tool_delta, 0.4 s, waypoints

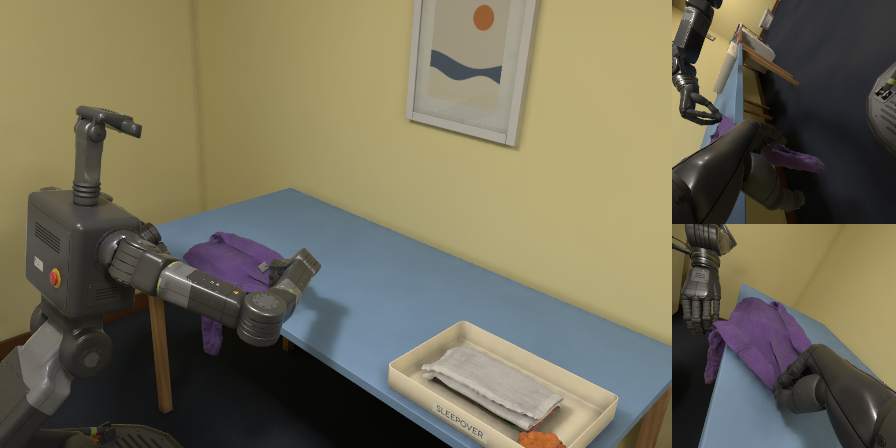R -151 918 1635, -24 94 24, -30 -31 90, 0, tips 14 39 125, 22 48 125, 2 48 126, -13 47 121, -28 49 109. L -434 1002 1696, 22 95 22, -72 0 70, 73, tips 15 -3 124, 21 -91 126, 4 -91 125, -12 -91 122, -27 -92 108. Base. Camera 1721, 1 40 92, 100 -3 0

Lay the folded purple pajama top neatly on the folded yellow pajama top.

R500500500500500500500t505534484i497482491m503490494r500501500l500501500 L550469659500447501499t500500500i500500500m500500500l500501500 B500500500
